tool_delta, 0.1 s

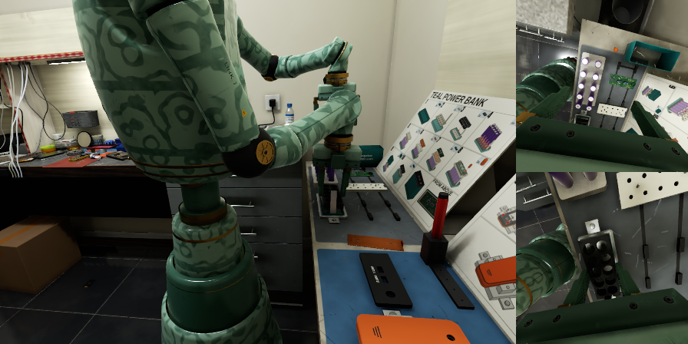R 177 294 651, -6 100 4, 99 7 -14, 46. L 245 158 889, 1 100 0, 99 -1 -14, 110. Base. Camera 338, -2 33 94, 100 6 0

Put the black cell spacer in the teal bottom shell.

R497499505500500500491 B500500500
